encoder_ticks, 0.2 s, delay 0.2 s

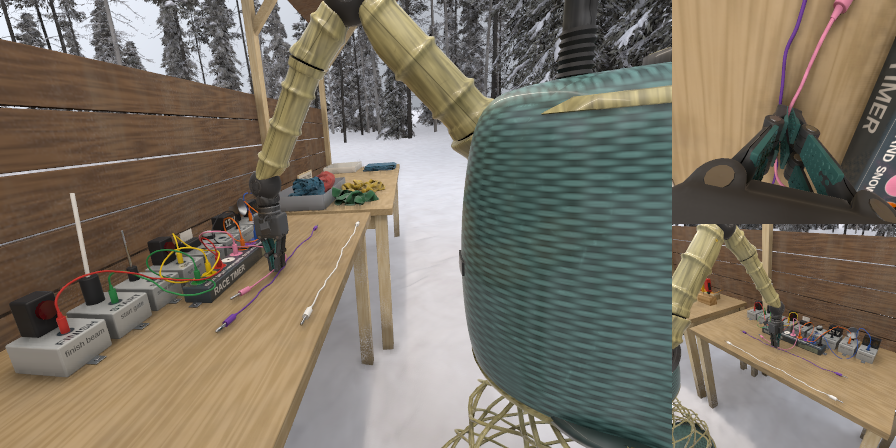R joints 145 -6 -4 113 14 -33 81, 683 -220 25, 0 0 -100, 100 -5 0, 3. Torso joints 494. Base. Camera 251 590 368, 28 -92 -26, -96 -26 -9
3692,1977,1997,3334,2213,1674,2967,3,494,0,0,2048

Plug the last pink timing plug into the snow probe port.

3692,1976,1995,3334,2212,1675,2966,0,494,0,0,2048
